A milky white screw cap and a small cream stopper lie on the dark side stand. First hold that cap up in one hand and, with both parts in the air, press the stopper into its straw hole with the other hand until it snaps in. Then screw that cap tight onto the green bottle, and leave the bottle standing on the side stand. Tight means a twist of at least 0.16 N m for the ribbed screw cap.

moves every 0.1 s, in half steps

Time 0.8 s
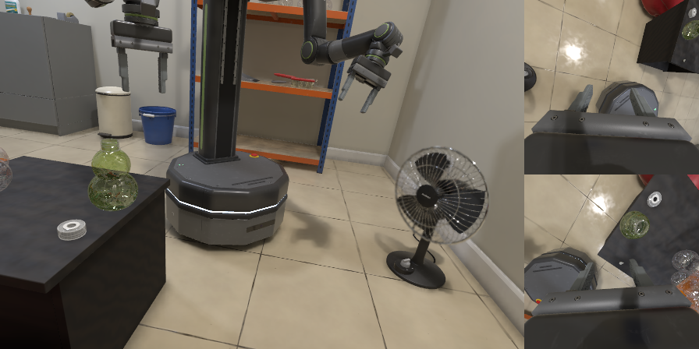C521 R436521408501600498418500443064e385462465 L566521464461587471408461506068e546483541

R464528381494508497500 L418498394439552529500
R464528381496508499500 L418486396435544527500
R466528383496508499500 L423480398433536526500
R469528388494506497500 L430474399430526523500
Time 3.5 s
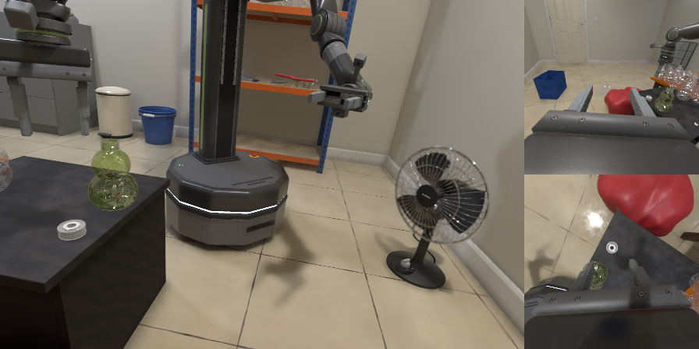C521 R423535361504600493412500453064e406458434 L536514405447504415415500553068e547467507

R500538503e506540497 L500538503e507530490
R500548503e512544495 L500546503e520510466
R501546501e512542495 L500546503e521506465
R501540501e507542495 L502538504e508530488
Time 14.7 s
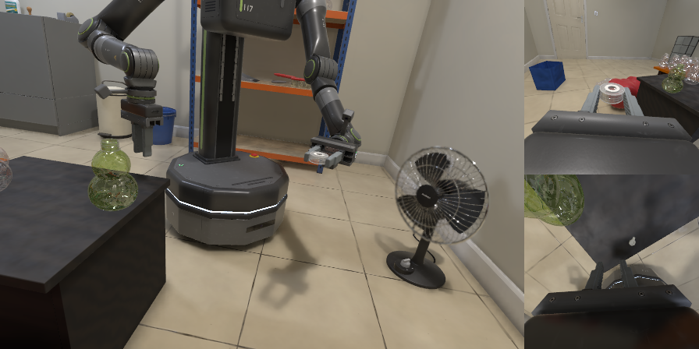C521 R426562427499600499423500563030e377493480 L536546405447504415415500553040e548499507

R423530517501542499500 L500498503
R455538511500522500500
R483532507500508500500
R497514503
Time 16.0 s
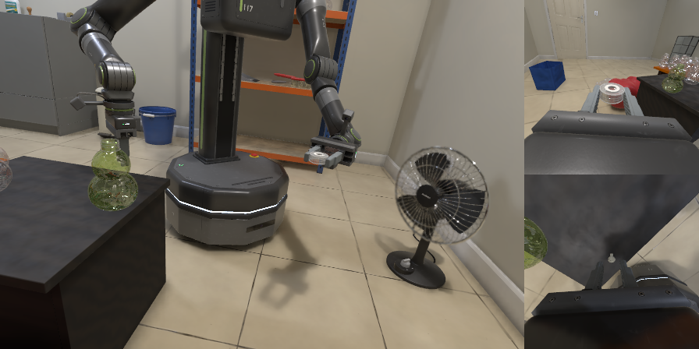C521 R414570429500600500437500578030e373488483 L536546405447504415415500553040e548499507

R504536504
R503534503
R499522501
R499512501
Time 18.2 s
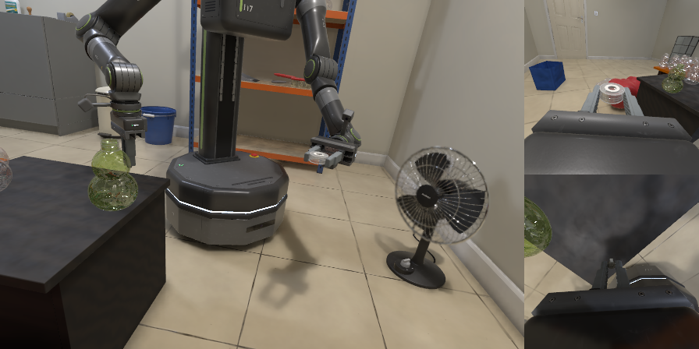C521 R421569428500600500430500571014e377493482 L536546405447504415415500553040e548499507

R597466477500456500500
R598468475500454500500
R597468477500454500500
R598468478500454500500
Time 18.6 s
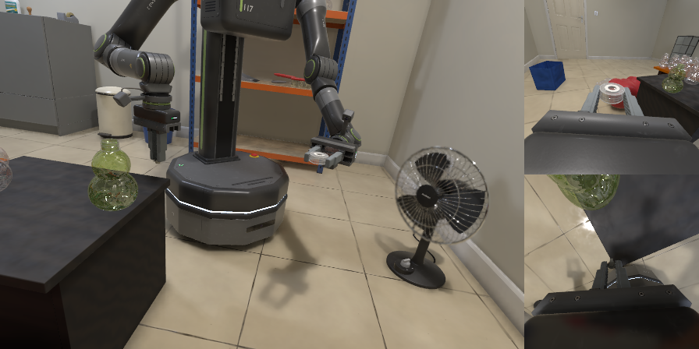C521 R442562422500600500410500543014e393505476 L536546405447504415415500553040e548499507

R598468478500456500500
R598468475500456500500
R597468477500454500500
R597468477500454500500
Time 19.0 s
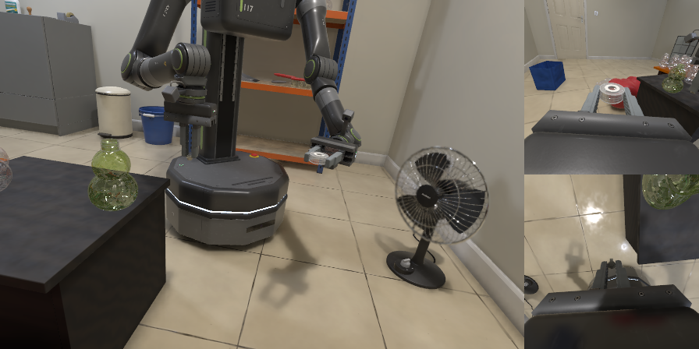C521 R464556417500600501400500510014e415514470 L536546405447504415415500553040e548500507

R597468477497456500500
R597468477497456500500
R598468478500454500500
R598468478500454500500
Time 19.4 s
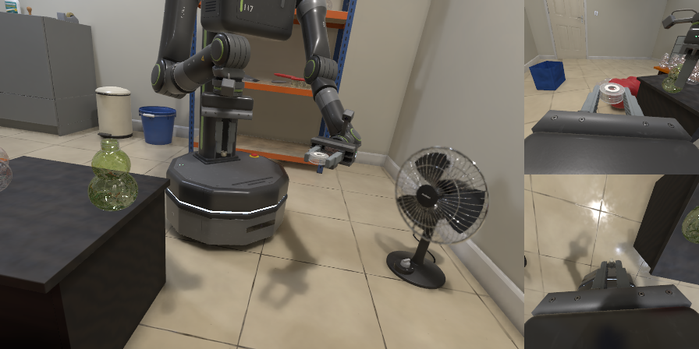C521 R485549412500600500403500475014e438516463 L536546405447504415415500553040e547500507

R597468477499456499500
R597468477499456499500
R597468477500454500500
R597468477500454500500
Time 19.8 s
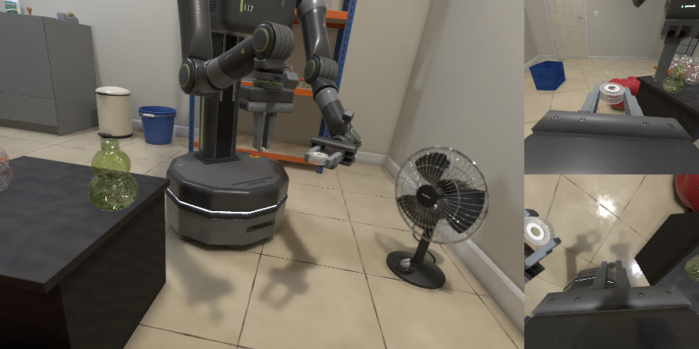C521 R507543407500600501417500444014e459512456 L536546405447504415415500553040e547500507

R597468477499454499500
R597468480499456499500
R593474492499462499500
R584484509499468499500
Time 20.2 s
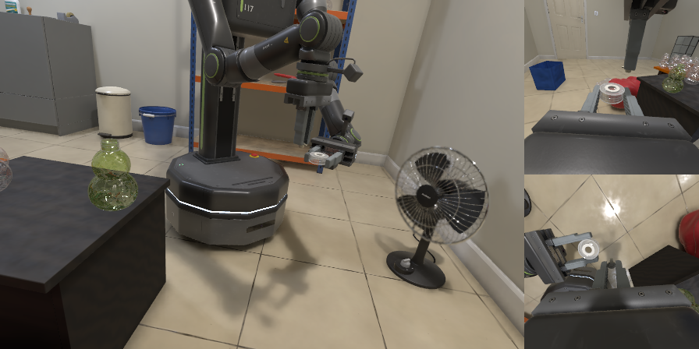C521 R528537403500600501440500420014e477503450 L536546405447504415415500553040e547500507

R561498522499480499500
R536506532
R515506525
R505500510500500500500
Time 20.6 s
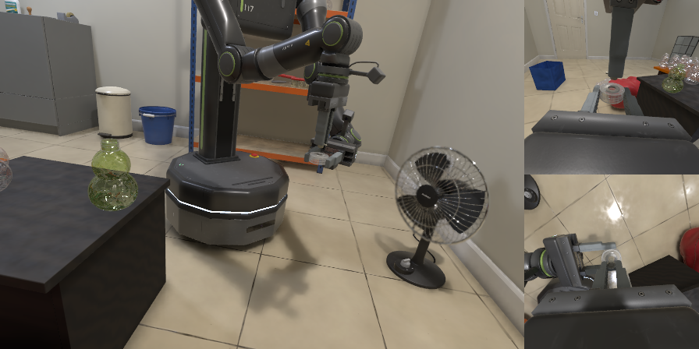C521 R537537408500600500447500415014e484501454 L536546405447504415415500553040e547500507

hold
hold
hold
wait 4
R499512501
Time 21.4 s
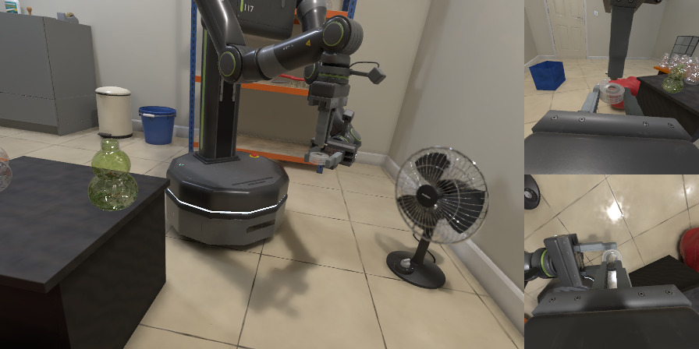C521 R537537407500600500447500415014e484501454 L536546405447504415415500553040e547500507

R499524499
R499524499
R499516501
R500514503
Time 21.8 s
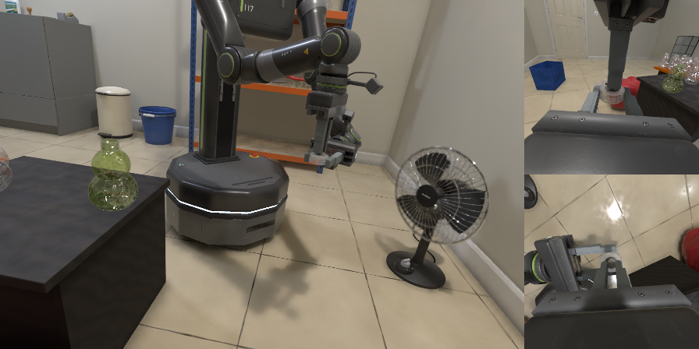C521 R537542407500600500447500415014e483501455 L536546405447504415415500553040e547500507

R500512503
R497508503
hold
hold
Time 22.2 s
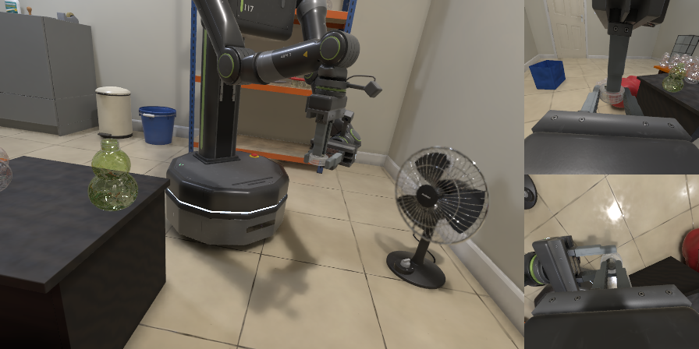C521 R537543407500600500447500415014e483502455 L536547405447504415415500553040e547500507

R497514503
R496524504
R495530506
R493532507
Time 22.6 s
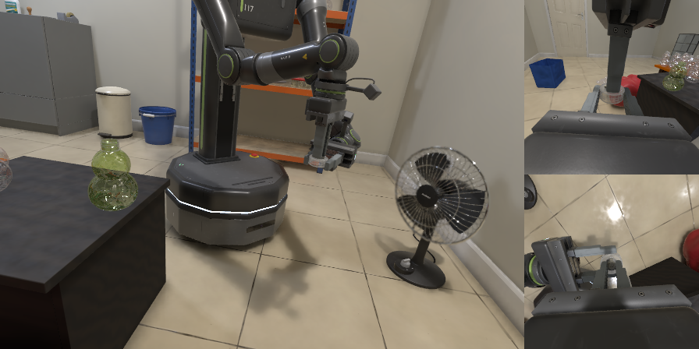C521 R537545408501600500447500415014e483502456 L536548405448506415415500552040e547500507

R493528507
R492526506
hold
hold
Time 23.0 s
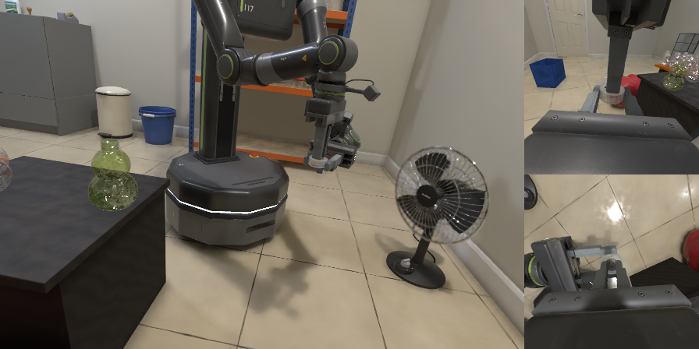C521 R537545408501600500448500415014e483502456 L536548405448506415415500552040e548500507

R494514503
R496504502
R496500502
R497500503
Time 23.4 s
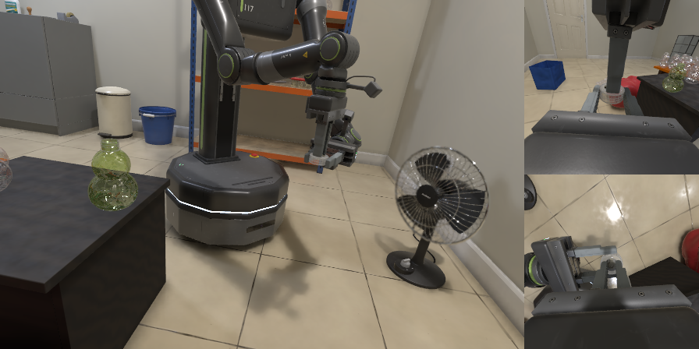C521 R537543407501600499447500415014e483502455 L536546404447504415415500553040e547499507

R497502503
R499502504
R499500504
R499498504
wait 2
R500498503501500501540
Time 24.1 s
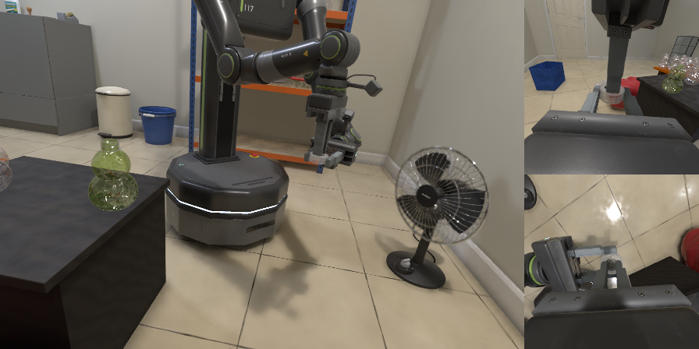C521 R537543407500600499447500415014e483502455 L536546404447504415415500553040e547500507

R500498503501500501540
R500498503501500499540
R499498501501500499540
R499498501500500500540
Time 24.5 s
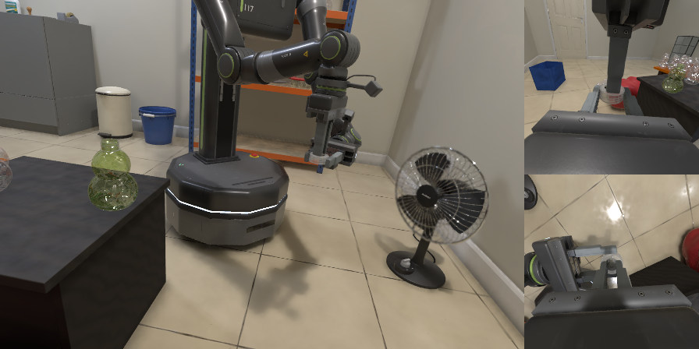C521 R537543407500600500447500415022e483502455 L536546404447504415415500553040e547500507

R499498501500500500533
hold
hold
hold
hold
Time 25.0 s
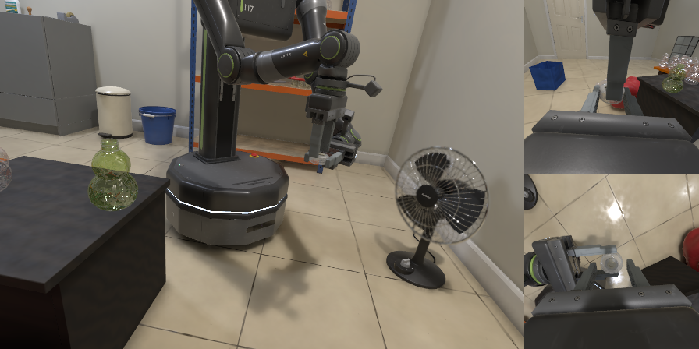C521 R537543407500600500447500415055e483502455 L536546405447504415415500553040e547500507

R500514500
R500526500500500500460
R500520500500500500460
R500506500500500500460
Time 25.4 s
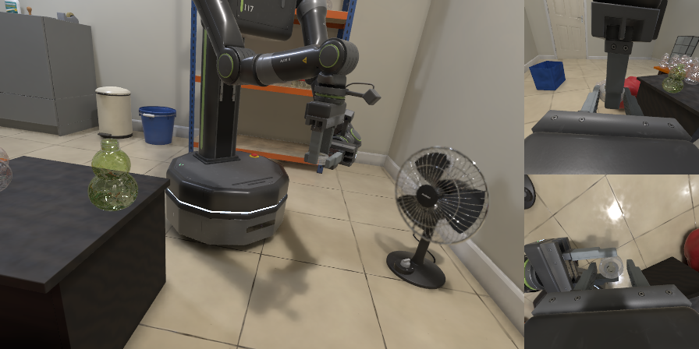C521 R537547407500600500447501415055e483502455 L536546405447504415415500553040e547500507

hold
hold
R499498501499500501460
R499498501499500501490
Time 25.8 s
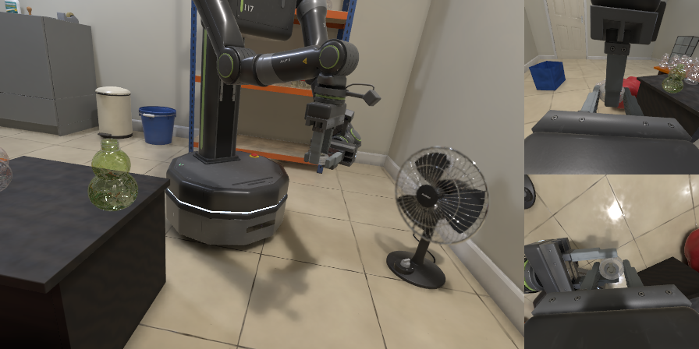C521 R537547407500600501447500415041e483502455 L536546405447503415415500553040e547500507

R499498501500500500490
R500498500500500500490
hold
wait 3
L499496504500500500525
